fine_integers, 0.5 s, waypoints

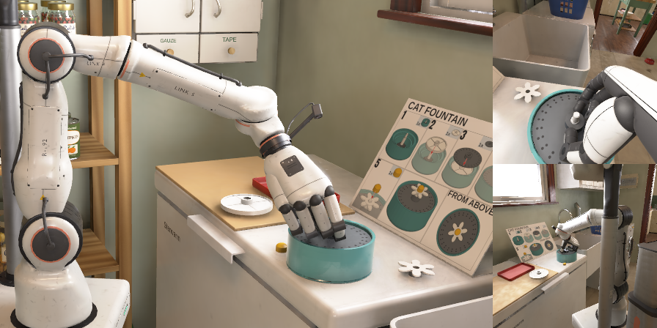R 611 -2 65, 42 11 -90, 26 -96 0, 17, tips 24 37 156, 25 89 158, 9 62 105, -14 57 94, -31 56 84. Base. Camera 441 -1341 596, 0 96 -28, 100 2 4
61127,-163,6490,-29801,-3997,-6872,1702,2407,3720,15592,2505,8923,15840,898,6180,10525,-1383,5719,9366,-3064,5582,8444,0,0,0

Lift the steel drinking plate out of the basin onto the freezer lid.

61125,-166,7536,-29797,-4004,-6844,66,2507,4856,15142,2566,8143,15280,905,6189,9715,-1377,5716,8621,-2912,5711,7792,7,-2,0
